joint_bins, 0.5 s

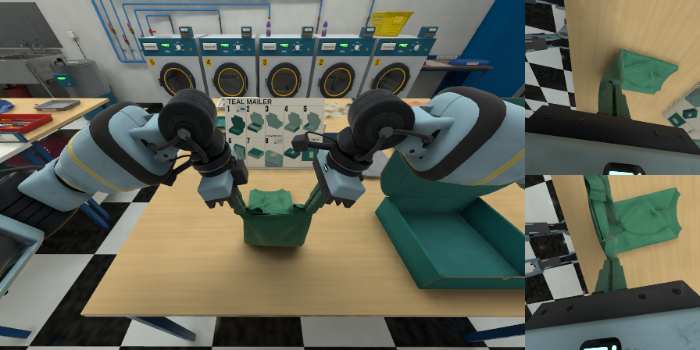R joints 120 42 -82 116 -79 83 -14, 431 -109 203, 1 26 -96, 100 -1 0, 3. L joints 105 27 -64 112 -89 98 -7, 430 50 202, 0 -25 -97, 100 0 0, 3. Torso joints 418. Base. Head 0 42. Camera 190 0 512, 74 0 -67, 0 -100 0

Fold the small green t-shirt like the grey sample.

128 128 128 129 128 128 129 0 128 128 128 129 128 128 129 0 128 162 128 128 128 128
